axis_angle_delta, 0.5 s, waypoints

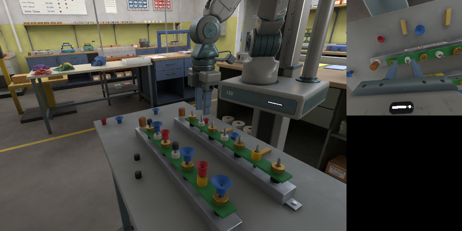R 464 35 106, 0 0 -100, 30 95 0, 36. Base. Camera 887 412 326, -58 -72 -40, -77 64 -4

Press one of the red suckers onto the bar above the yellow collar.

position: -8.0 -5.4 -3.8; rotation: -0.05 0.02 1.00 11.2
base: 0.0 0.0 0.0
